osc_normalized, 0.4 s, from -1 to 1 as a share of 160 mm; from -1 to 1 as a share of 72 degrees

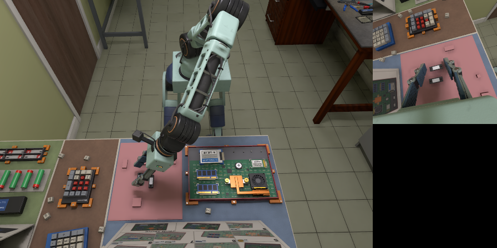R 562 -208 906, 1 -55 -83, -100 -1 -1, 56. Base. Camera 922 -45 1648, -60 0 -80, 2 100 -2

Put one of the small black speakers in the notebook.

[0.001, -0.005, -0.025, -0.006, 0.003, -0.001, 0.19, 0.000, 0.000, 0.000]
